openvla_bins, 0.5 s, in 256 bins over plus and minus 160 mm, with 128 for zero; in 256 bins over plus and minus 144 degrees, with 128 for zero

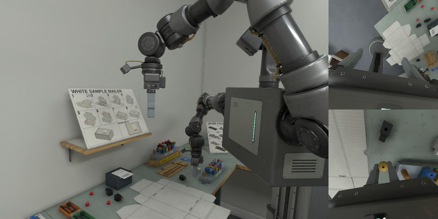R 192 402 1200, -3 99 13, 28 -11 95, 24. L -45 5 635, -3 99 12, -8 -12 99, 110. Camera 605, 3 -99 -12

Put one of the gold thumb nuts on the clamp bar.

180 101 149 129 86 123 38 128 128 128 128 128 128 255
